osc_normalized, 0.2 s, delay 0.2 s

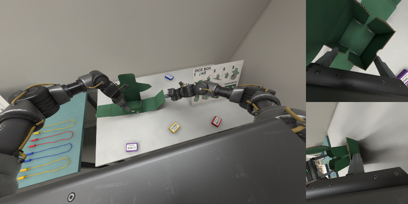R 558 -228 104, 44 60 -66, -7 -71 -70, 0. L 565 65 117, 11 -23 -97, -97 -25 -6, 106. Base. Camera 116 -19 765, 53 -14 -84, -26 -97 0

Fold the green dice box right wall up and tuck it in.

[0.005, 0.056, -0.017, 0.085, -0.004, -0.001, 0.99, 0.000, 0.000, 0.000, 0.000, 0.000, 0.000, -0.92, 0.000, 0.000, 0.000]
